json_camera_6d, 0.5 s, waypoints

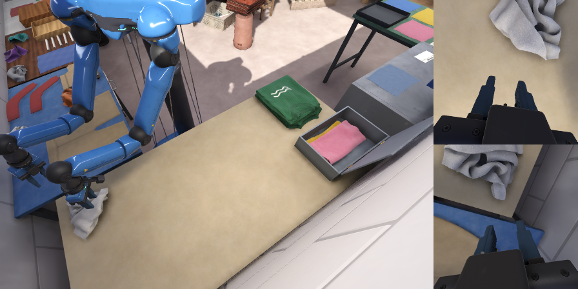R -761 156 848, -5 69 72, -42 64 -65, 35. L -525 236 812, -4 65 76, -17 -75 64, 35. Base. Camera 1792, -6 -52 -85
{"right": {"position": [-0.761, 0.156, 0.848], "rotation": [0.906, 0.334, -0.260, -0.420, 0.638, -0.645], "gripper": 0.035}, "left": {"position": [-0.525, 0.236, 0.812], "rotation": [-0.985, 0.100, -0.137, -0.165, -0.754, 0.636], "gripper": 0.035}, "base": [0.000, 0.000, 0.000]}

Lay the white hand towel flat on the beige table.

{"right": {"position": [-0.761, 0.156, 0.848], "rotation": [0.906, 0.334, -0.260, -0.420, 0.638, -0.645], "gripper": 0.035}, "left": {"position": [-0.544, 0.223, 0.856], "rotation": [-0.741, 0.499, -0.449, -0.669, -0.604, 0.432], "gripper": 0.035}, "base": [0.000, 0.000, 0.000]}
